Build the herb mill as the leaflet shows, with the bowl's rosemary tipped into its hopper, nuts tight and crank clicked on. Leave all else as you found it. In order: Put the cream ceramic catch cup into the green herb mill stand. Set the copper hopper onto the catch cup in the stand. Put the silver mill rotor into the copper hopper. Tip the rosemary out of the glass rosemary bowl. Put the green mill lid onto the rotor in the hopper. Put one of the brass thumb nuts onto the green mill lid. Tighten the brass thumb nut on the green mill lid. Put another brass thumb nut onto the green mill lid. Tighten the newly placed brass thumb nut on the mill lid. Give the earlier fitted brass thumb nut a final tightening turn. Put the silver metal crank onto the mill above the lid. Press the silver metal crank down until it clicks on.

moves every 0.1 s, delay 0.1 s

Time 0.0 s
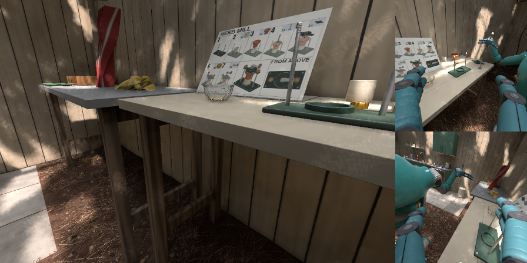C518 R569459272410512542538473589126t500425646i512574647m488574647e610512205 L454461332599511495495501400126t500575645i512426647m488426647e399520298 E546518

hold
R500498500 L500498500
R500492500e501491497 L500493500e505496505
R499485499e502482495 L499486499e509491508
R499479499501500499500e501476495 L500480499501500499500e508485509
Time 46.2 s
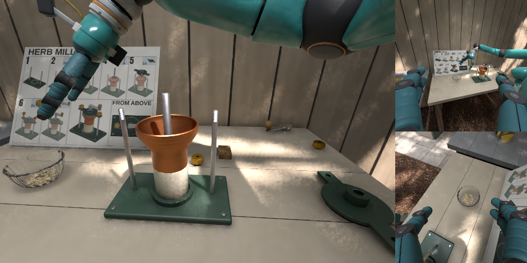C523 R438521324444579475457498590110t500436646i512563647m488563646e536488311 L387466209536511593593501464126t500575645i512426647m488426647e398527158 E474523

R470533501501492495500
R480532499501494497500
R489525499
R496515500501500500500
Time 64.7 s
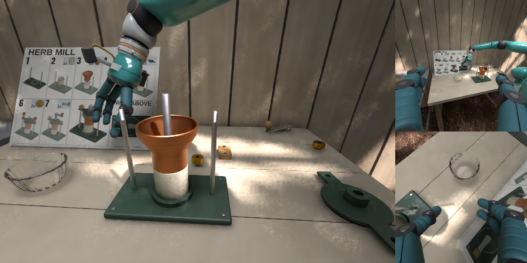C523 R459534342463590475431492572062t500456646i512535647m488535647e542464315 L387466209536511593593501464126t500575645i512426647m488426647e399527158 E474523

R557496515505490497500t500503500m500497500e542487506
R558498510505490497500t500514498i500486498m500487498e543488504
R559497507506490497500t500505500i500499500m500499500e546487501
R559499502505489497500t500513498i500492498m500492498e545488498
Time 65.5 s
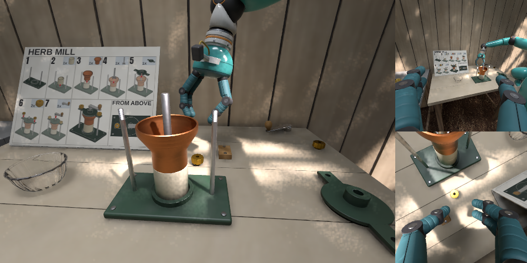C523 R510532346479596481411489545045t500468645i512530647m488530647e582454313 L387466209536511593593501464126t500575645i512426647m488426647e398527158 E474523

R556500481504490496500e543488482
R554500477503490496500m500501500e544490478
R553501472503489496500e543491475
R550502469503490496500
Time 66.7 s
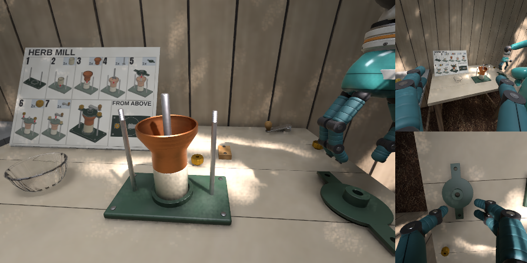C523 R568537308499599489400500505048t500467646i512532647m488532647e627449279 L387466209536511593593501464126t500575645i512426647m488426647e398527158 E474523

R501508498
hold
hold
R500509497501500500500
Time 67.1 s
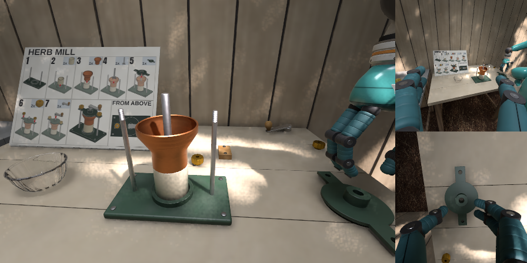C523 R568540306500599489400500504048t500467646i512532647m488532647e626449279 L387466209536511593593501464126t500575645i512426647m488426647e399527158 E474523

R500518495
R500523496
R499524498
R500521499
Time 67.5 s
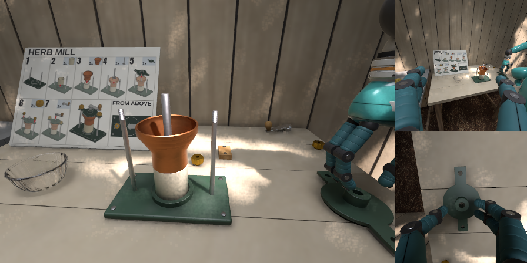C523 R568548305500599490400500504048t500467646i512532647m488532647e625451283 L387466209536511593593501464126t500575645i512426647m488426647e399527158 E474523

R500514500
R500507500
hold
hold
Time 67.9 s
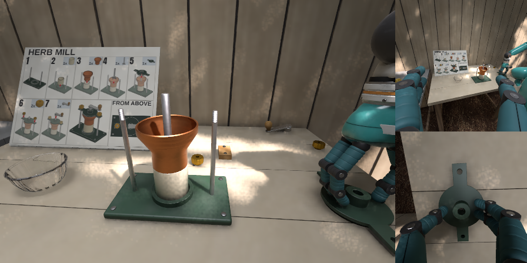C523 R568553305499599490400500504048t500467646i512532647m488531646e624452285 L387466209536511593593501464126t500575645i512426647m488426647e399527158 E474523

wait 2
Rt500505500i500495500m500496500
hold
Rt500505500i500495500
Rt500505500i500495500m500495500
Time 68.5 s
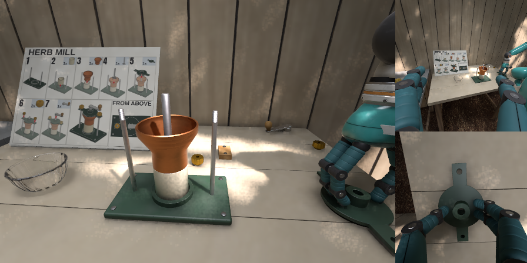C523 R568553305499600490400499504042t500471646i512528647m488530646e624452284 L387466209536511593593501464126t500575645i512426647m488426647e399527158 E474523

Rt500505500i500495500
Rt500505500i500495500
Rt500505500i500495500m500496500
Rt500505500i500495500m500496500
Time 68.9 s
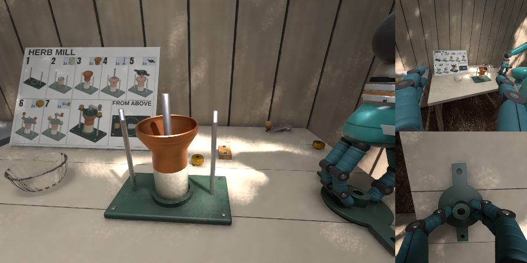C523 R568553305499600490400499504033t500476646i512523647m488528646e624452284 L387466209536511593593501464126t500575645i512426647m488426647e399527158 E474523

Rt500500499i500495500m500496500
Rt500499500i500495500m500496500
Ri500495500m500496501
Ri500501500
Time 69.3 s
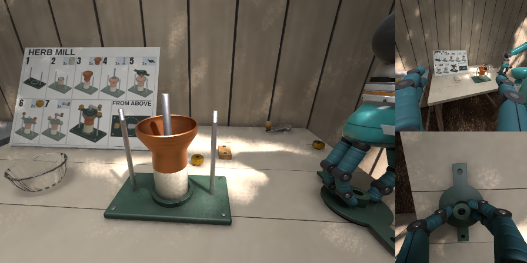C523 R568553305499600490400500504029t500476646i512519647m488525646e624452284 L387466209536511593593501464126t500575645i512426647m488426647e399527158 E474523

Ri500501500m500496501
Rm500495500
Rm500494500
Rm500494500
hold
Rm500493500
Rm500493499
Rm500492499
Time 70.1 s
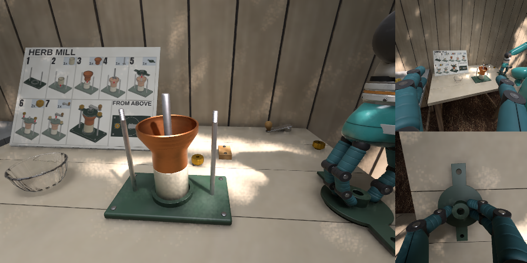C523 R568553305499600490400499504028t500475646i512519647m488522648e624452284 L387466209536511593593501464126t500575645i512426647m488426647e399527158 E474523

hold
hold
Rm500492499
hold
hold
Rm500492499
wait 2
Rm500492499
hold
Rm500492499
Rm500491499
hold
Rm500491498
Rm500490498
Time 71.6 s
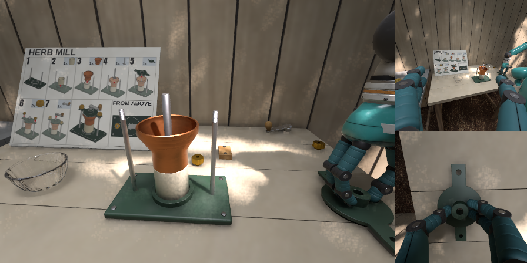C523 R568552305498600490400499504027t500474646i512519647m488518648e624452284 L387466209536511593593501464126t500575645i512426647m488426647e399527158 E474523

Rm500493498
Rt500510497i500493498m500491497
Rt500518494i500487496m500485494
Rt500524490i500483493m500479491
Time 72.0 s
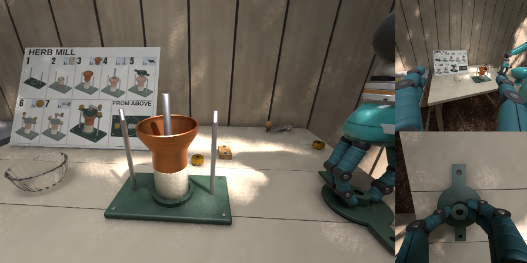C523 R568553305499600490400499504023t500475646i512515646m488517648e624452284 L387466209536511593593501464126t500575645i512426647m488426647e399527158 E474523

Rt500523491i500487495
Rm500479492
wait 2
R501491500
R501479501500499499500
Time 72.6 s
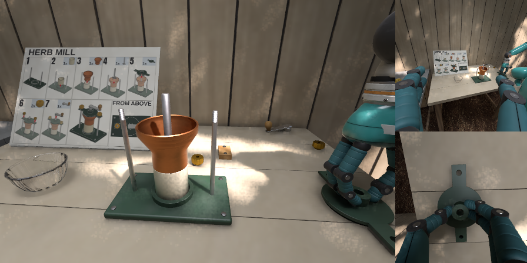C523 R568552305499600490400499504021t500477645i512514645m488516647e624451284 L387466209536511593593501464126t500575645i512426647m488426647e399527158 E474523

R498463501500495499500t500519493i500489496m500481493
R494453500500491499500t500515495i500493497m500484494
R488447501500486500500t500517494i500491497m500482493
R483447501499482500500t500519493i500489496m500480492
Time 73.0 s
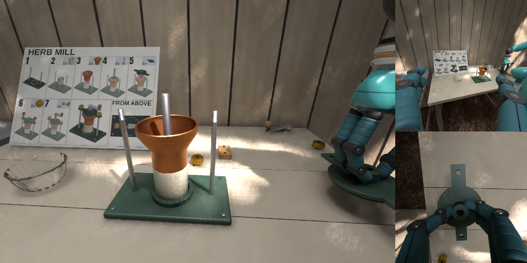C523 R567536305501600491400500495021t500477645i512514645m488517648e627448278 L387466209536511593593501464126t500575645i512426647m488426647e398527158 E474523

R475449502499479500500t500521491i500488495m500479491
R467454502499477500500e479489522
R460461502500475499500
R454465503500473499500t500521492i500488495
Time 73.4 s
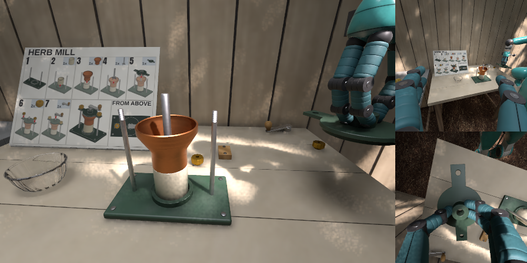C523 R554514306504599490407500462021t500477645i512514645m488517648e619443286 L387466209536511593593501464126t500575645i512426647m488426647e398527158 E474523

R451472503499473500500
R448477504499472501500
R446482504500472500500e448486529
R444485504500471500500e444486525
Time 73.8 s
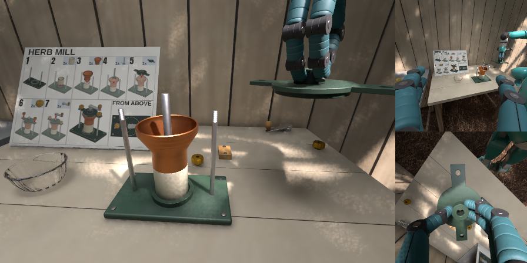C523 R533503308508599492431500428021t500477645i512514645m488517648e598437301 L387466209536511593593501464126t500575645i512426647m488426647e398527158 E474523

R444490503500472500500
R443493503500473501500
R445498503500474501500
R449501504500476501500
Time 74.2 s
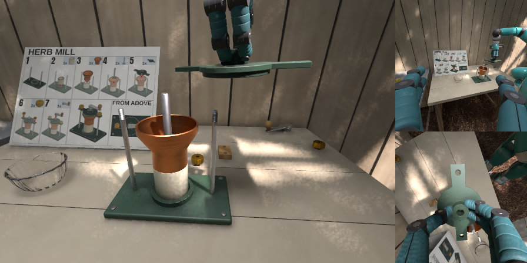C523 R508498309511599496467499406021t500477645i512514645m488517648e573435309 L387466209536511593593501464126t500575645i512426647m488426647e398527158 E474523

R459506503500480501500e459505506
R472511501500485501500e472505503
R486513501500491501500e485505502
R496514501
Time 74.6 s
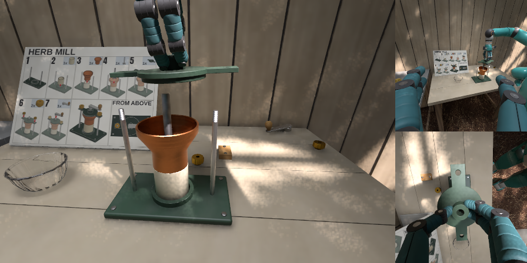C523 R492502310511599498494499400021t500477645i512514645m488517648e559438311 L387466209536511593593501464126t500575645i512426647m488426647e399527158 E474523

R500509501
hold
hold
hold
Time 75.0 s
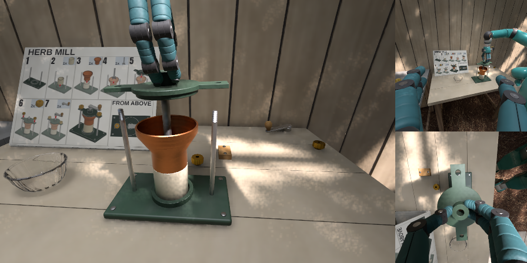C523 R491505311511599498495499400021t500477645i512514645m488517648e559439312 L387466209536511593593501464126t500575645i512426647m488426647e399527158 E474523

hold
R499501501498501502500
R497503502497502504500
R498505502498502503500
R499505501
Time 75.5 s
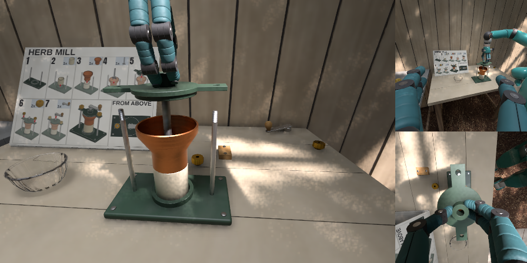C523 R491506311507600495493496400021t500477645i512514645m488517648e561440312 L387466209536511593593501464126t500575645i512426647m488426647e399527158 E474523

R500506500
R500507500
R500505500
hold
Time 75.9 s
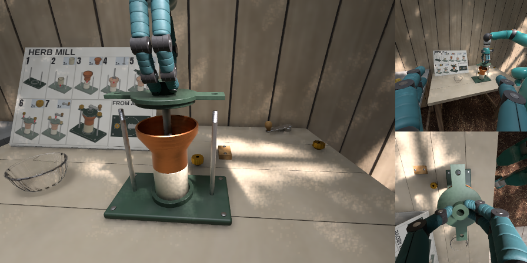C523 R491509311507600495493496400021t500477645i512514645m488517648e561442313 L387466209536511593593501464126t500575645i512426647m488426647e399527158 E474523

hold
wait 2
R500499498
R501499497
hold
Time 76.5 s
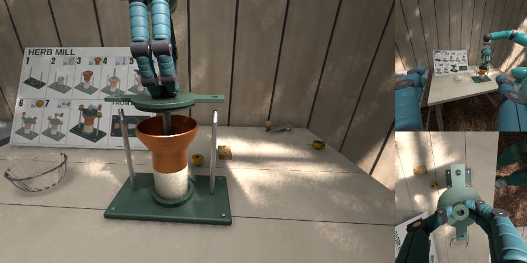C523 R491510311507600495493496400021t500477645i512514645m488517648e561442313 L387466209536511593593501464126t500575645i512426647m488426647e399527158 E474523

R500499499
hold
hold
hold
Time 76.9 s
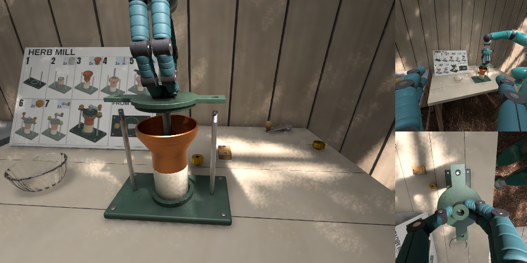C523 R491510310507600495493496400021t500477645i512514645m488517648e561442313 L387466209536511593593501464126t500575645i512426647m488426647e399527158 E474523

hold
hold
R500500500
R501504499499499500500
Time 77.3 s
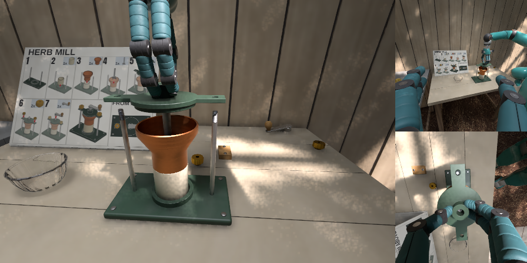C523 R491510310507600495493496400021t500477645i512514645m488517648e561442313 L387466209536511593593501464126t500575645i512426647m488426647e399527158 E474523

R501509499
R501510500
R500508500
R500504500
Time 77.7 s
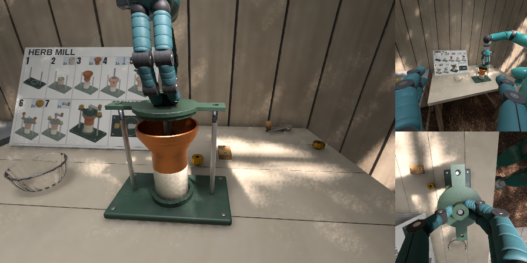C523 R491513310507600494494495400021t500477645i512514645m488517648e561444313 L387466209536511593593501464126t500575645i512426647m488426647e399527158 E474523

R500501499
hold
hold
R500504499
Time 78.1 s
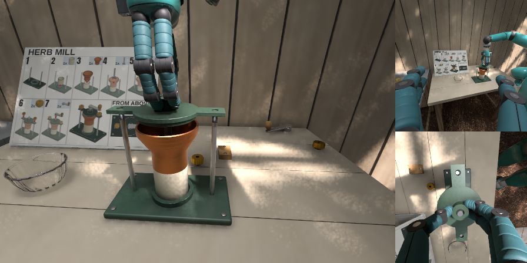C523 R491514310507600495494495400020t500477645i512514645m488516648e561444313 L387466209536511593593501464126t500575645i512426647m488426647e399527158 E474523

R500508499
R500509499
R500507499
R500505499
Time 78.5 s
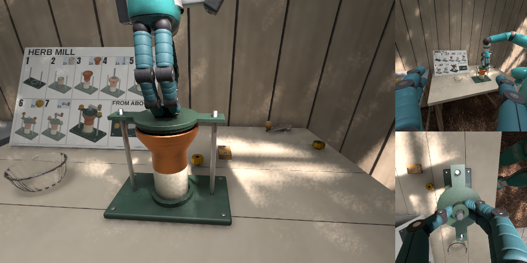C523 R491517310507600495494495400020t500477645i512514645m488516648e560446314 L387466209536511593593501464126t500575645i512426647m488426647e399527158 E474523

R500505499e499499500
hold
hold
hold
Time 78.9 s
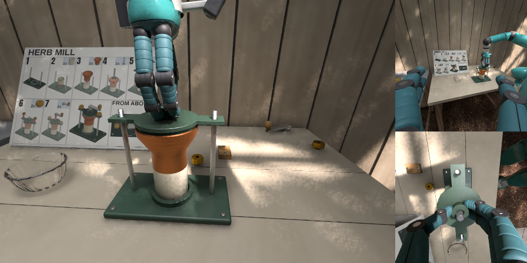C523 R491517310507600495494495400020t500477645i512513645m488516647e560445314 L387466209536511593593501464126t500575645i512426647m488426647e398527158 E474523

R500502501
R500499501
R499499501
R498500500
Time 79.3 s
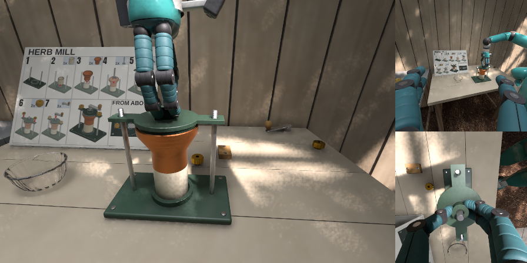C523 R491517310507600494494495400020t500477645i512513645m488516647e560445314 L387466209536511593593501464126t500575645i512426647m488426647e398527158 E474523

R499500498
R499500497
R501500497
R502501498
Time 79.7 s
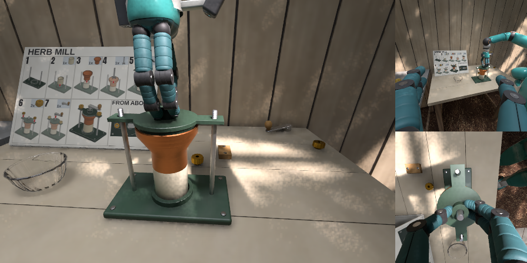C523 R491517310507600495494495400020t500477645i512513645m488516647e560445314 L387466209536511593593501464126t500575645i512426647m488426647e398527158 E474523

R502501499
R502501500
R500502501
R499502501500500500500
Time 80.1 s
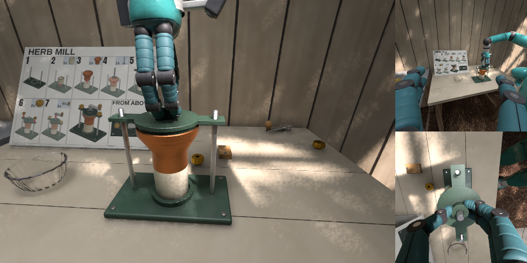C523 R491517310507600495494495400020t500477645i512513645m488516647e561445314 L387466209536511593593501464126t500575645i512426647m488426647e398527158 E474523

R498502500
R498502499
R499503498
R500503497
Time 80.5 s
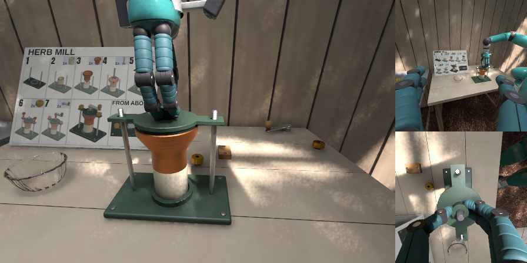C523 R491517310507600495494495400020t500477645i512513645m488516647e560445314 L387466209536511593593501464126t500575645i512426647m488426647e398527158 E474523

R500504498
R500505499
R500505500
hold
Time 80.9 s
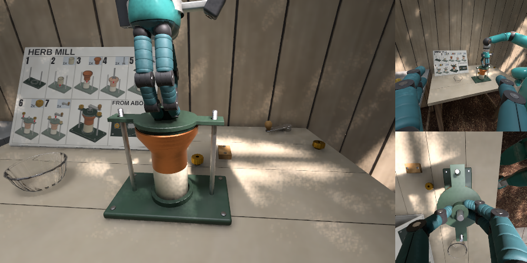C523 R491517310506600495494495400020t500477645i512513645m488516647e560446314 L387466209536511593593501464126t500575645i512426647m488426647e398527158 E474523

hold
R499501499
R498499499
R499498498
R500499497
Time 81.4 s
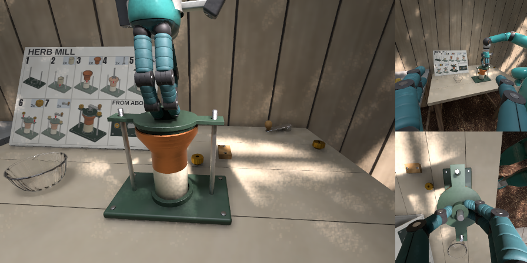C523 R491517310507600494493495400020t500477645i512513645m488516647e560445314 L387466209536511593593501464126t500575645i512426647m488426647e398527158 E474523

R501499498
R503500499
R502500500
R500500502
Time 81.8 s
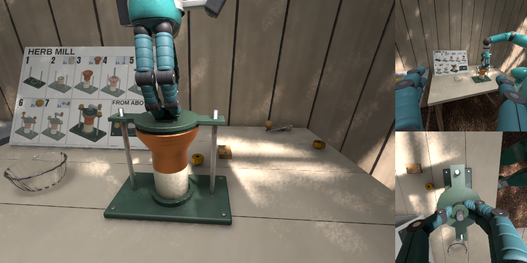C523 R491517310506600495494495400020t500477645i512513645m488516647e561445314 L387466209536511593593501464126t500575645i512426647m488426647e398527158 E474523

R498500502
R497500501
R497500499
R498500497
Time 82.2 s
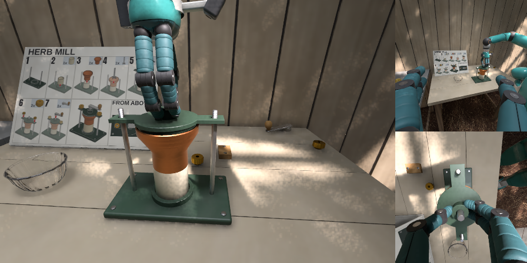C523 R491517311507600495494495400020t500477645i512513645m488516647e560446314 L387466209536511593593501464126t500575645i512426647m488426647e398527158 E474523

R500500496
R501500497
R502500498
R503500499
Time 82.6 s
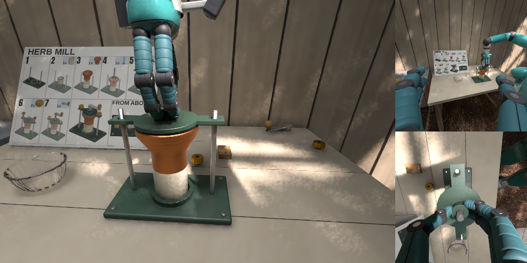C523 R491518310507600495494496400020t500477645i512513645m488516647e561446314 L387466209536511593593501464126t500575645i512426647m488426647e398527158 E474523

R502500501
R500500502
R498500501
R497500500
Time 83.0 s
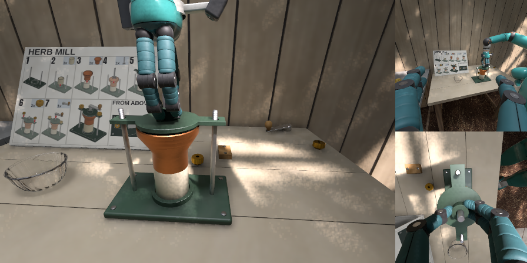C523 R491518311507600495494495400020t500477645i512513645m488516647e561446314 L387466209536511593593501464126t500575645i512426647m488426647e398527158 E474523

R497500498
R498500497
R500501498
R501501499
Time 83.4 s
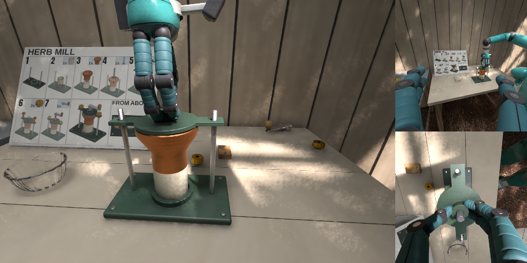C523 R491518310507600495493495400020t500477645i512513645m488516647e560446314 L387466209536511593593501464126t500575645i512426647m488426647e398527158 E474523

hold
R500500500
Re499497499
hold
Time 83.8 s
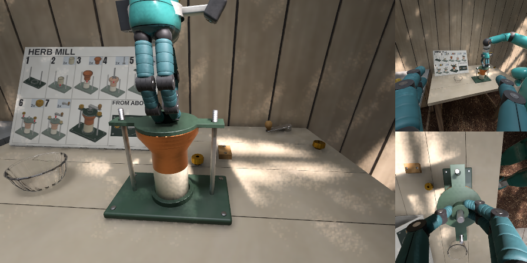C523 R491519310507600495494495400020t500477645i512513645m488516647e560446314 L387466209536511593593501464126t500575645i512426647m488426647e398527158 E474523

hold
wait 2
R500501499t500511497i500494498m500489496
Rt500499500i500499500m500499500
Rt500499500i500502500m500502500
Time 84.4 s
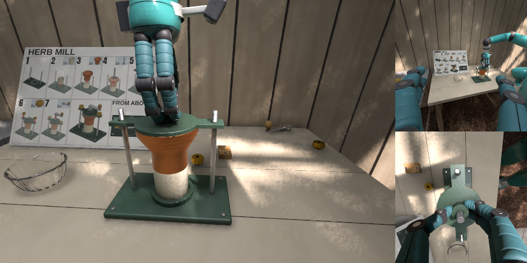C523 R491519310507600495494495400021t500477645i512513645m488516647e560446314 L387466209536511593593501464126t500575645i512426647m488426647e398527158 E474523

Rt500498500i500503500m500503500
Rt500497500i500504500m500504500
Rt500492500i500512501m500512500
Rt500489500i500513501m500512499
